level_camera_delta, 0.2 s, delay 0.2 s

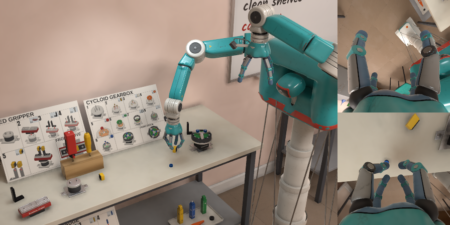R 12 1048 1705, 1 100 1, 93 0 -36, 31, tips 0 -22 123, 23 0 123, 0 22 123, -22 0 123. L 305 544 1353, 0 100 0, -51 0 86, 126, tips 0 73 123, 73 0 123, 0 -73 123, -73 0 123. Base. Camera 1151, -1 45 89, 100 1 0

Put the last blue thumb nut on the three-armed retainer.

R488536471500486500500t500499500i500500500m500500499r500500500 L501500500 B500500500
